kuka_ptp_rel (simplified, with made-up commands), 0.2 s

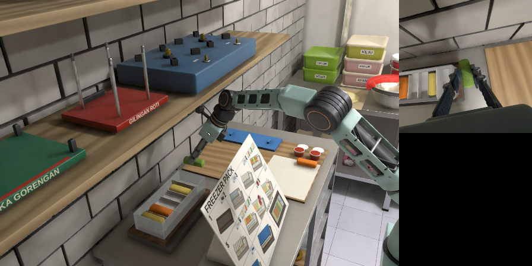R joints -10 43 -34 71 45 47 -42, 760 -84 146, 52 7 -85, 11 -99 -1, 30. Torso joints 339. Base. Camera 169 881 825, 45 -77 -46, -87 -48 -5

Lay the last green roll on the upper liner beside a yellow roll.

PTP_REL {A1 -7.52, A2 -1.38, A3 -2.87, A4 2.11, A5 -3.45, A6 -2.59, A7 7.60}
GRIP(1.4)
